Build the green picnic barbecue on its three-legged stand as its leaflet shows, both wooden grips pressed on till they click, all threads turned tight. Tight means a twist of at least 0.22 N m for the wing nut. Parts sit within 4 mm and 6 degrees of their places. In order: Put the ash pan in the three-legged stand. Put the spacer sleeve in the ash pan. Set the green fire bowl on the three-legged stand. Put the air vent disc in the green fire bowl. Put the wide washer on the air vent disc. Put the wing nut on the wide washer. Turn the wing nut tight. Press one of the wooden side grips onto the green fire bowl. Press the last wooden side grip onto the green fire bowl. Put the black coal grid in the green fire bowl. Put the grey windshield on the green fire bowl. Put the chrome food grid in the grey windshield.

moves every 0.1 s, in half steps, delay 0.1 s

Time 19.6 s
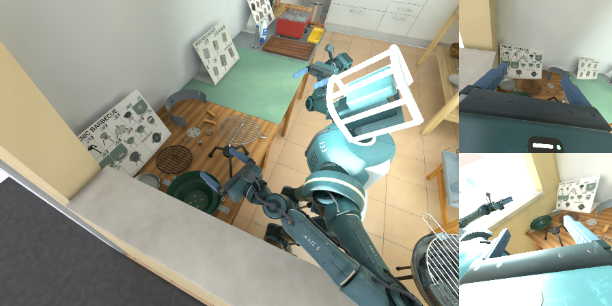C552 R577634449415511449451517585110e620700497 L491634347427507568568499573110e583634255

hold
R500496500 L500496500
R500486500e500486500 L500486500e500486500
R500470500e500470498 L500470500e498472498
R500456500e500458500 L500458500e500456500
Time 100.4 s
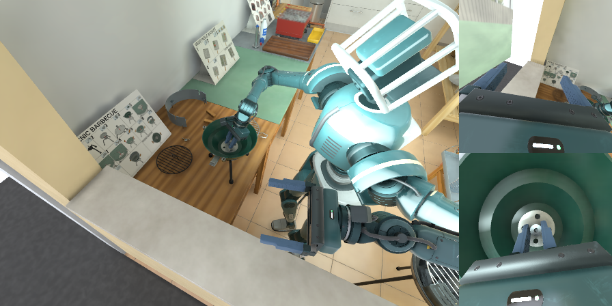C552 R501698416466593488442489581023e547655492 L519603296403507522522499598110e644603262

R500514500
R500516502
hold
hold
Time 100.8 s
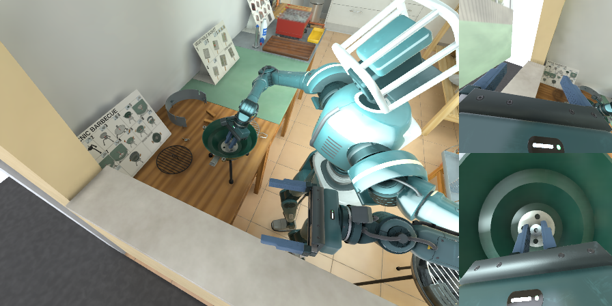C552 R501698416465593488442489581023e547655492 L519603295403507522522499598110e644603262

R500508500
R500500500
R500492500
R500484500
hold
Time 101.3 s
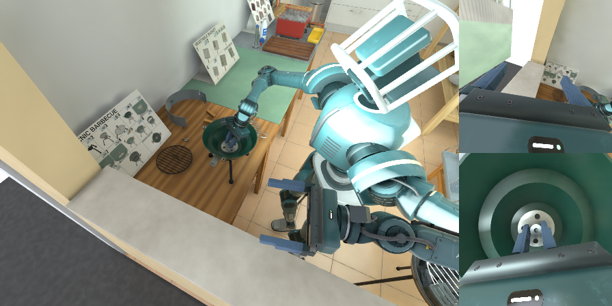C552 R501697416466593488442489581023e547655492 L519603296403507522522499598110e644603262

hold
R500500500
hold
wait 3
R500502502496500496500
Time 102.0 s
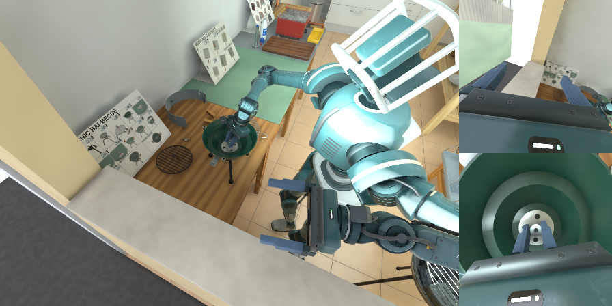C552 R501696416466593488442489581023e547655492 L519603296403507522522499598110e644603262

R500504502492500492500
R500508502492500492500
R500510502
R502512500
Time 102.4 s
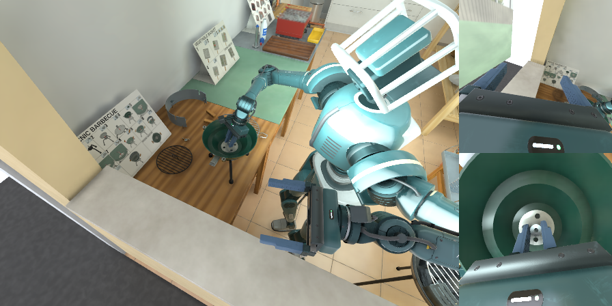C552 R501696416470594484442495581023e548655493 L519603296403507522522499598110e644603262

R504512498
R504508500
R504504502500500500500
R502502504
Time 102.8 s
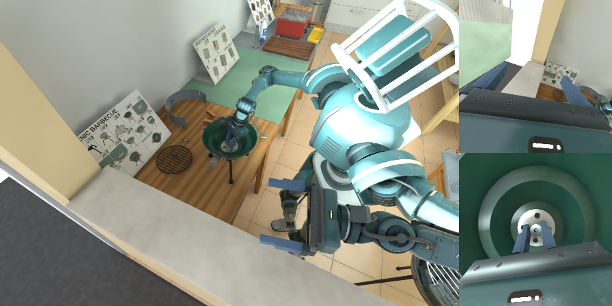C552 R501698416470594484442495581023e548655493 L519603296403507522522499598110e644603262

R500502504
R498502502
R496500500
R496500498
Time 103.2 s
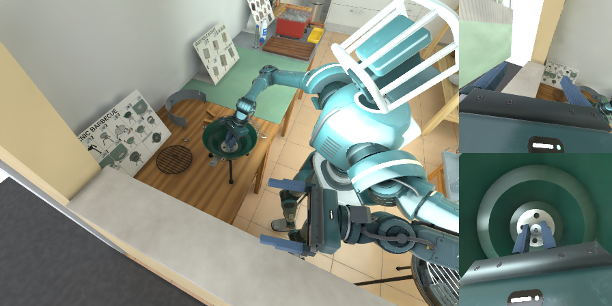C552 R501699416470594484442495581023e549655493 L519603296403507522522499598110e644603262

R498500496
R500500494
R502500494
R504498496
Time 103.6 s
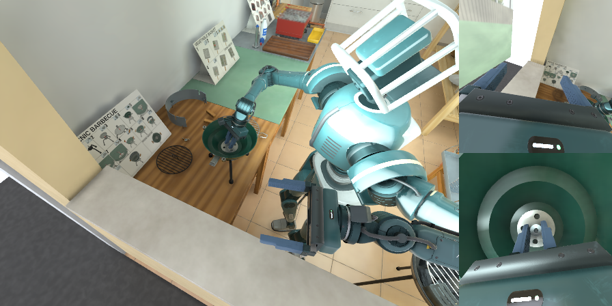C552 R501699416470594484442495581023e548656492 L519603296403507522522499598110e644603262

R506500498
R504504498
R500508500
R500508500
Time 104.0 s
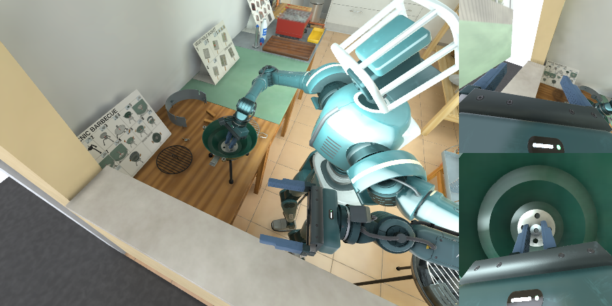C552 R501699416469594484442495581023e548656493 L519603296403507522522499598110e644603262

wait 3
R500500500
hold
R500500500500500500510
hold
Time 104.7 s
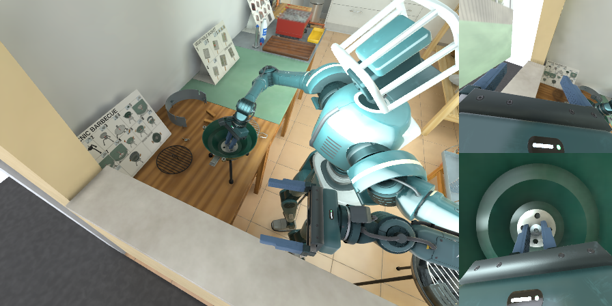C552 R501700416470594484442495581023e548656493 L519603296403507522522499598110e644603262

hold
hold
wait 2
R506482502
R510464505
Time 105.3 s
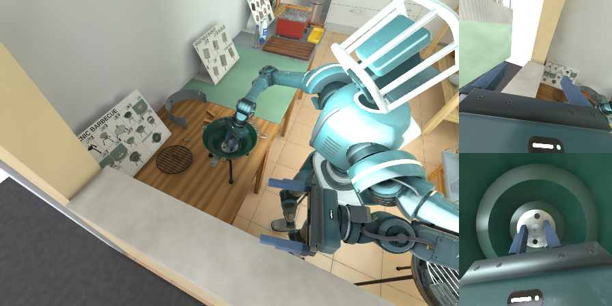C552 R501700416470594484442495581033e548656493 L519603296403507522522499598110e644603262

R510450507
R508446504
R504452502
R502462500
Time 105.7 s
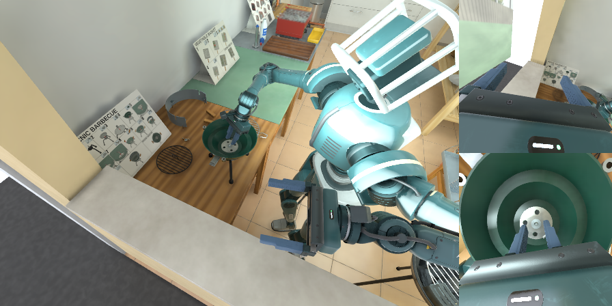C552 R503690417470594484442495581033e548652494 L519603296403507522522499598110e644603262

R502478500
hold
hold
hold
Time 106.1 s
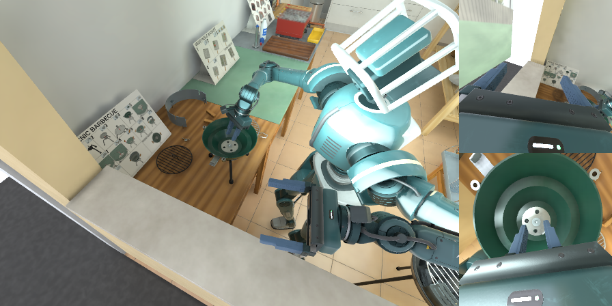C552 R503685417470594484442495581033e547650494 L519603296403507522522499598110e644603262

B500499503
B501493511
B502485523
B503477534
B504472542
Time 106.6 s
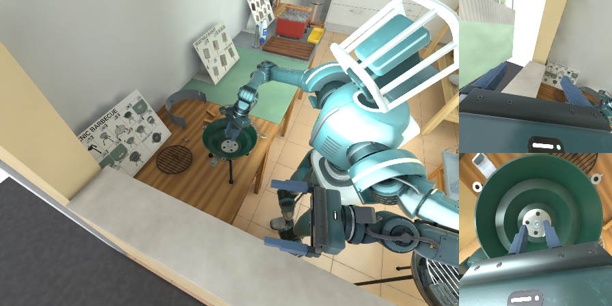C552 R502685416470594483439495579033e543650495 L521603295402507519519499598110e648603266

B505468547
B505468549
B505470546
B504474540
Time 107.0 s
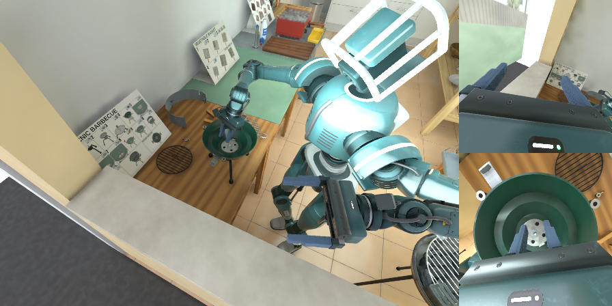C552 R495685414473594479429495570033e526650497 L530603296400507506506499600110e660603284

R500500498 B503480531
B502487520
hold
hold
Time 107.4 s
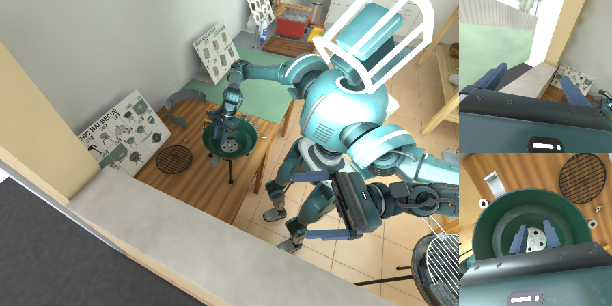C552 R490685411475594477423495563033e513650496 L537603298400507496496500600110e667603298

hold
hold
hold
hold
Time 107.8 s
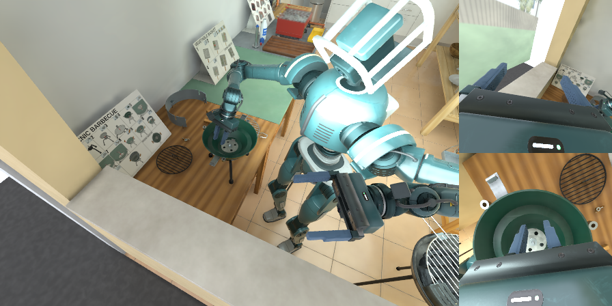C552 R490685411475594477423495563033e513650496 L537603297400507496496499600110e667603298

hold
R498498502500500500503
R483486517502496498500
R464470534506492498503
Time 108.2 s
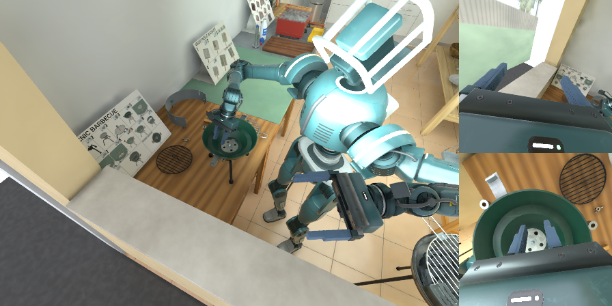C552 R490685411475594477423495563036e513650496 L537603297400507496496499600110e667603298

R445456549508488496500
R434450558510484495503
R426452568510482495500
R424464570512482495504
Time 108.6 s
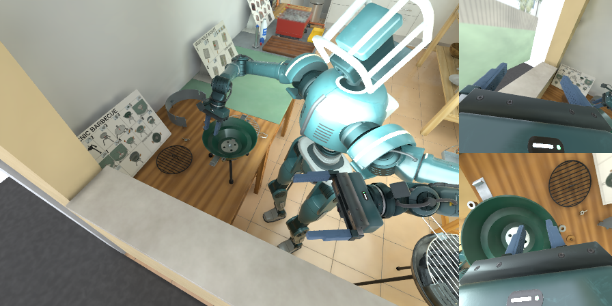C552 R479677420479596480418494556042e513645500 L537603297400507496496499600110e667603298

R424492572514480493500
R426524570514478493500
R434556562512480493500
R445580553510480493503
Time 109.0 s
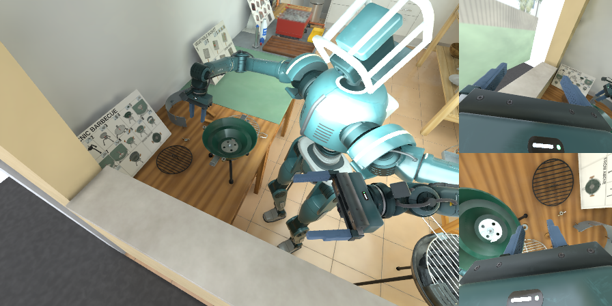C552 R463675435487598486410494543046e513642501 L537603297400507496496499600110e667603298

R451592545510482495500
R455598541510482495500
R456598539510482495500
R457598542510484495504
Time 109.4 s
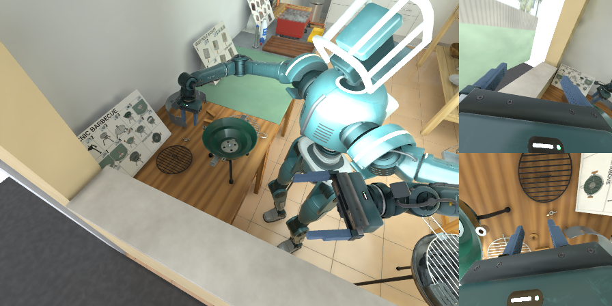C552 R452693445494599492405496530049e513646498 L537603298400507496496499600110e667603298

R458594540508484494500
R460590538508484494500
R466574530508486496500
R477554521506490498500
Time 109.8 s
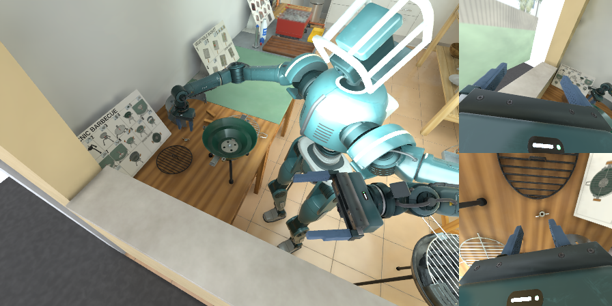C552 R443712454499600497402500518053e510651490 L537603298400507496496499600110e667603298

R487528511
hold
hold
hold
